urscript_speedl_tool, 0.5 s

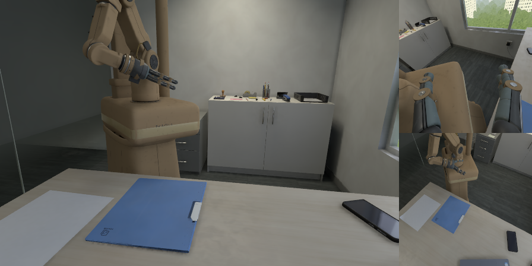R -112 40 826, 81 37 47, 45 14 -88, 106, tips 0 -63 122, 10 62 123, -10 62 123. Camera 1107, 0 26 97, 100 -1 0

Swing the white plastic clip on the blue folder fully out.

speedl(in_tool([-0.155, 0.026, -0.012, 0.52, -1.45, 0.11]), a=5)
rq_move(0)
set_thumb([0.000, 0.000, 0.000])
set_index([0.000, 0.000, 0.000])
set_middle([0.000, 0.000, 0.000])
